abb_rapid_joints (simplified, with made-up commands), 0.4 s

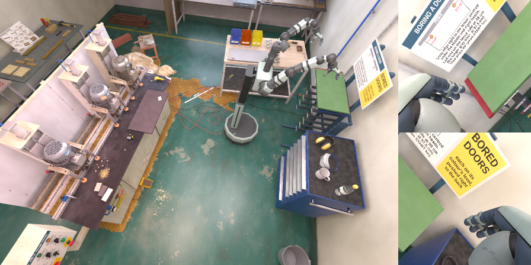R joints 155 -4 3 32 10 -85 -6, 554 -169 673, 0 0 -100, 100 0 0, 81, tips 13 -10 103, 18 89 104, 3 90 105, -11 90 102. L joints 170 7 -33 54 -67 -69 37, 463 321 646, 0 0 -100, -100 0 0, 81, tips 13 10 103, 18 -89 104, 3 -89 105, -11 -90 102. Torso joints 822. Base. Camera -197 -1615 1803, -15 48 -87, 96 27 -2
T_ROB_R: MoveAbsJ [154.9,-3.6,2.8,32.3,10.4,-85.5,-5.9], v10, fine, tool0;
T_ROB_R: g_MoveTo 80.6;
T_ROB_R: Set_thumb [12.5,-10.3,103.3];
T_ROB_R: Set_index [17.8,89.0,104.3];
T_ROB_R: Set_middle [3.3,89.6,105.3];
T_ROB_R: Set_ring [-10.6,89.9,102.2];
T_ROB_L: MoveAbsJ [169.9,7.2,-33.3,54.1,-67.2,-68.9,37.4], v10, fine, tool0;
T_ROB_L: g_MoveTo 80.6;
T_ROB_L: Set_thumb [12.6,10.3,103.3];
T_ROB_L: Set_index [17.8,-89.0,104.3];
T_ROB_L: Set_middle [3.4,-89.5,105.3];
T_ROB_L: Set_ring [-10.6,-90.1,102.1];
Set_torso [822.5];
Set_base [0.0,0.0,0.0];

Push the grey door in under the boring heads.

T_ROB_R: MoveAbsJ [154.8,-3.6,2.8,32.1,10.4,-85.6,-5.9], v200, fine, tool0;
T_ROB_L: MoveAbsJ [169.9,7.2,-33.2,54.0,-67.2,-69.0,37.4], v150, fine, tool0;
Set_base [-0.9,-1.9,-5.8];
